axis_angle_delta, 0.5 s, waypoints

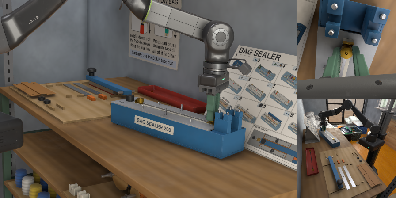R 507 -540 99, 0 0 -100, -97 -24 0, 19. Base. Camera -607 -1275 461, 73 64 -24, 67 -75 4

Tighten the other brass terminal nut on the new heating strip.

position: 0.0 0.1 0.0; rotation: 0.00 0.00 -1.00 35.2; gripper: 0.0
base: 0.0 0.0 0.0
